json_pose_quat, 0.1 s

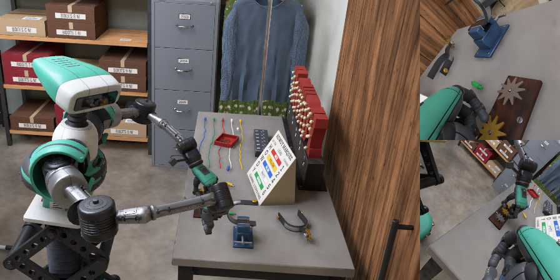R 489 -271 147, 0 7 -100, -18 98 7, 4, tips 18 33 106, 18 59 108, 7 45 64, -11 42 57, -22 41 52. L 492 103 17, 2 -2 -100, -77 63 -3, 17, tips 17 -24 107, 17 -69 109, 6 -43 69, -9 -40 62, -21 -40 55. Base. Camera 438 -1522 1033, 4 91 -42, 100 -2 5
{"right": {"position": [0.489, -0.271, 0.147], "rotation": [0.001, -0.089, 0.995, 0.036], "gripper": 0.004, "thumb": [0.018, 0.033, 0.106], "index": [0.018, 0.059, 0.108], "middle": [0.007, 0.045, 0.064], "ring": [-0.011, 0.042, 0.057], "little": [-0.022, 0.041, 0.052]}, "left": {"position": [0.492, 0.103, 0.017], "rotation": [0.007, -0.428, 0.904, -0.012], "gripper": 0.017, "thumb": [0.017, -0.024, 0.107], "index": [0.017, -0.069, 0.109], "middle": [0.006, -0.043, 0.069], "ring": [-0.009, -0.040, 0.062], "little": [-0.021, -0.040, 0.055]}, "base": [0.000, 0.000, 0.000]}

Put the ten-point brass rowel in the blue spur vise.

{"right": {"position": [0.490, -0.271, 0.147], "gripper": 0.000, "thumb": [0.018, 0.035, 0.105], "index": [0.019, 0.054, 0.105], "ring": [-0.010, 0.043, 0.056], "little": [-0.021, 0.041, 0.052]}, "left": {"position": [0.492, 0.103, 0.021], "rotation": [0.006, -0.428, 0.904, -0.012], "gripper": 0.002, "thumb": [0.017, -0.026, 0.106], "index": [0.018, -0.064, 0.107], "ring": [-0.010, -0.041, 0.061]}}
